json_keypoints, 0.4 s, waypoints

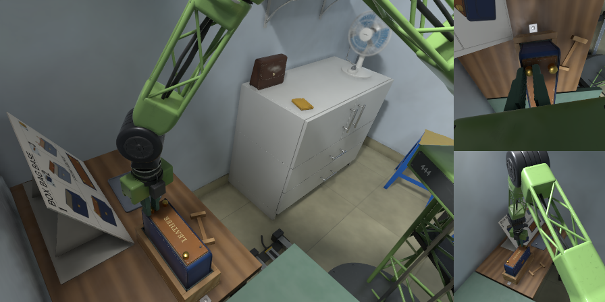R 907 -29 148, 0 0 -100, -73 -68 0, 14. Base. Camera 810 445 730, -13 -77 -62, -99 8 9
{"arm": {"points": [906.8, -29.1, 267.6, 919.1, -17.9, 147.6, 894.6, -41.0, 147.6]}, "base": [0.0, 0.0, 0.000]}

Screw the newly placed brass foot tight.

{"arm": {"points": [907.2, -30.2, 267.6, 917.0, -29.6, 147.6, 897.0, -31.3, 147.6]}, "base": [0.1, 0.1, 0.000]}
